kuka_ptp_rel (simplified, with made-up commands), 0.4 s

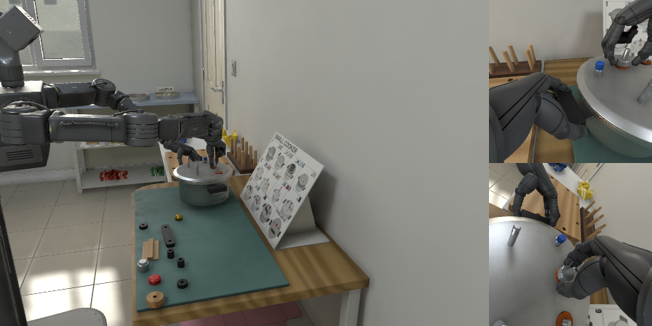R joints 87 22 -95 56 108 -51 -30, 662 -71 135, -2 -2 -100, 53 85 -3, 29, tips 13 18 104, 20 60 105, 5 60 105, -9 34 56, -18 33 50. L joints 90 35 -118 89 43 -16 109, 610 54 90, 0 -64 -77, -100 -1 1, 60, tips 13 -10 104, 18 -82 105, 3 -83 105, -11 -80 102, -23 -79 90. Torso joints 712. Base. Camera 184 -1386 624, 40 86 -33, 91 -42 0

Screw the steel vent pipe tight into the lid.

R: PTP_REL {A1 -0.61, A2 -0.44, A3 1.36, A4 -1.62, A5 1.07, A6 -1.53, A7 -4.10}
R: GRIP(16.3)
R: SET_thumb({thumb_x 0.1, thumb_y 5.2, thumb_z 0.1})
R: SET_index({index_x 0.0, index_y -7.2, index_z 0.1})
R: SET_middle({middle_x 0.0, middle_y -7.0, middle_z 0.1})
L: PTP_REL {A1 0.00, A2 0.00, A3 0.04, A4 0.05, A5 -0.04, A6 -0.08, A7 0.02}
L: GRIP(46.2)
L: SET_thumb({thumb_x 0.0, thumb_y 5.3, thumb_z 0.7})
L: SET_index({index_x 0.0, index_y -3.2, index_z 0.0})
L: SET_middle({middle_x 0.0, middle_y -1.2, middle_z 0.4})
